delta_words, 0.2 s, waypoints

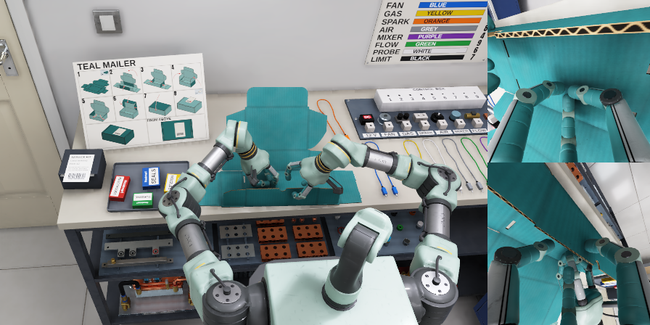R 213 1090 939, -37 90 25, -86 -22 -46, 46, tips 0 -31 146, 27 17 147, -27 16 147. L 133 1140 992, 48 88 1, -75 42 -51, 5, tips 0 7 143, 12 -7 147, -8 -5 145. Base. Camera 1977, 3 73 69, 100 -4 0

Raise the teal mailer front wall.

R left 1 down 13 away 30 tipnear 5 cw 1 tipleft 1 close 16t500501500i489495497m500500500 L right 2 down 19 near 2 tipnear 1 open 28t500531510i500500500m487498505 B500500500
